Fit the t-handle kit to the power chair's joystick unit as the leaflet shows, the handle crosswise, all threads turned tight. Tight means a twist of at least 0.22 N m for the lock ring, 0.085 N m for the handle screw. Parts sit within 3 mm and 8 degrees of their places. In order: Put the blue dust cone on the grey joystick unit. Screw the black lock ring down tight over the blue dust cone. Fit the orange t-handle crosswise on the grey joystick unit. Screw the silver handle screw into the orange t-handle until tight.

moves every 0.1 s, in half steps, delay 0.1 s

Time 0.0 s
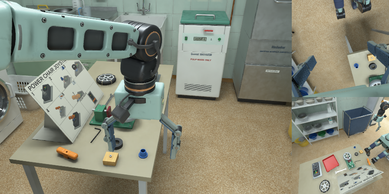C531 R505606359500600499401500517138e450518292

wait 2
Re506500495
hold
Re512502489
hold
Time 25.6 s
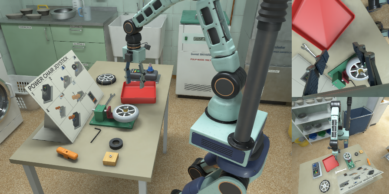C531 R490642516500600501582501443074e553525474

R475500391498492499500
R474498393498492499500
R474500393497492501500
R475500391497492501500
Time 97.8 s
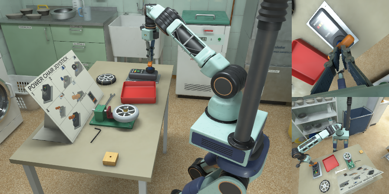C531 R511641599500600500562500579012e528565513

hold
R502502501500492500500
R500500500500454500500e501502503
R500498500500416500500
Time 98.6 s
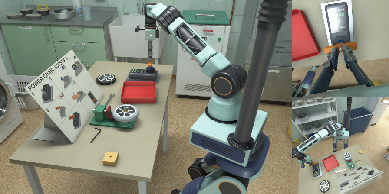C531 R511641599500600500483500599016e532563514

R500500500502394501500
R498500499502394501500
R500500500502392501500e509494504
R500500500502394501500
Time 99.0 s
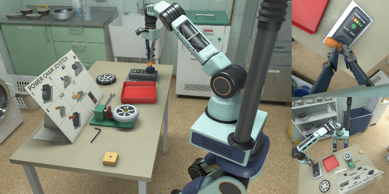C531 R511641599500600500417500556016e534561515

R500500500502394501500
R500500500502394501500
R500500500502394501500
R500500500503394499500
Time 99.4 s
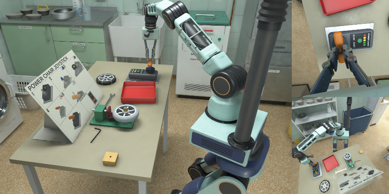C531 R511641599500600500402500479016e538559516

R498500499503394499500
R498500499500392500500
R500500500500392500500
R502500501502394501500
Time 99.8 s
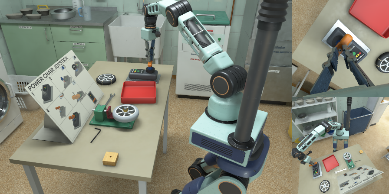C531 R511641599500600500448500415016e542558518

R500500500502394501500e511494502
R500500500502394501500
R500502500502394501500
R502502501502394501500
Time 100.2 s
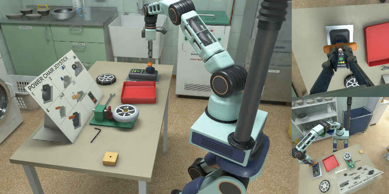C531 R511641599500600500525500403016e545557519

R500502500502392501500
R498502499503394499500
R500502500503394499500
R500502500502400501500
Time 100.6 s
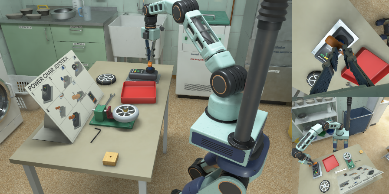C531 R511641599500600500587500450016e548556521

R502502501500438500500
R499502502500478500500
hold
R500502500500500500484
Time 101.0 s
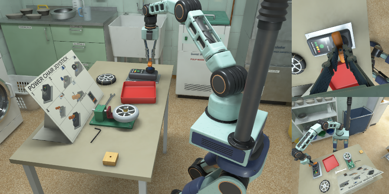C531 R511642599500600500599500487016e550556522

hold
hold
hold
hold
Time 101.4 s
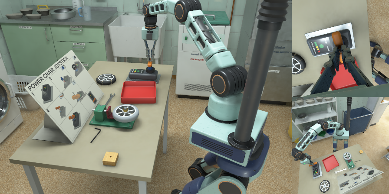C531 R511642599500600500599500487008e550556522

hold
R499500502500508500500
R499500502500546500500
R499500502500586500500
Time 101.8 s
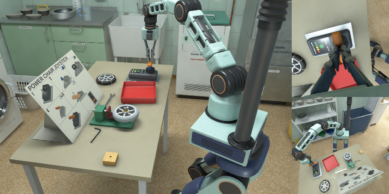C531 R511642599500600500598500480008e549556521

R499500502500602500500
R499500502498606499500
R500500500497606501500e478506490
R500500500498606499500
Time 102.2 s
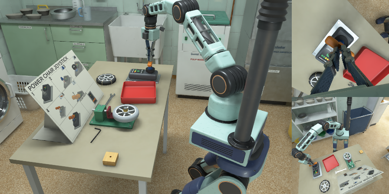C531 R511642599500600500557500418008e546557519

R500502500498608499500
R500502500498608499500
R500502500498606499500
R500502500498604499500
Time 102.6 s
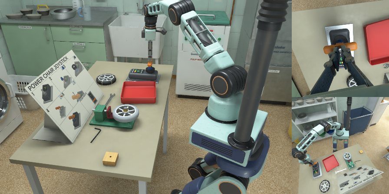C531 R511641599500600501479500402008e542558518

R500502500497606501500
R501502498497606501500
R501502498497606498500
R499502497497608498500
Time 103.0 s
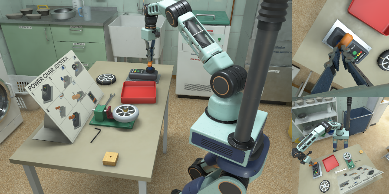C531 R511641599500600501416500446008e539559516

R499502497497606501500
R499502497497606501500e480510494
R499502497497606501500
R499502497498606499500
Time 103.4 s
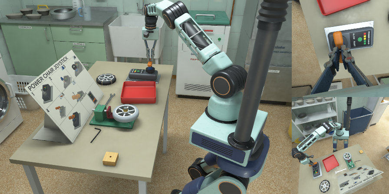C531 R511641599500600500403500524008e535560515

R498502499498608499500
R498502499496606499500
R498502499497606501500
R498502499498608499500
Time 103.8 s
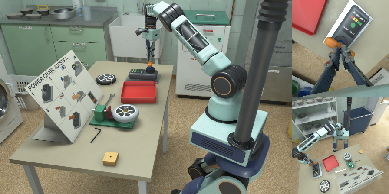C531 R511641599500600500450500587008e532563514

R498502499498606499500
R498502499498606499500e482516498
R498502499498606499500
R497502501498598499500
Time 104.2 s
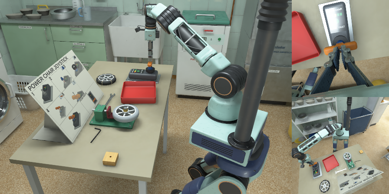C531 R511641599500600500528500596008e529565513

R499502502498562499500
R499502502500524500500
hold
hold
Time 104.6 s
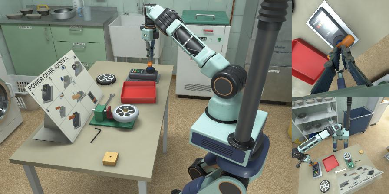C531 R511641599500600500562500579008e528566513

R499502502499498502510
R499502502499498502508
hold
hold
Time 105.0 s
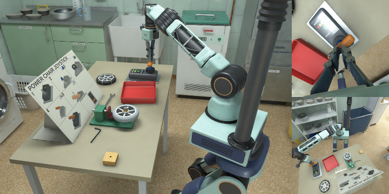C531 R511641599500600500561500579016e528566513

R500504500500494500500
R500502500502458501500
R502500501502418501500
R502500501503400499500
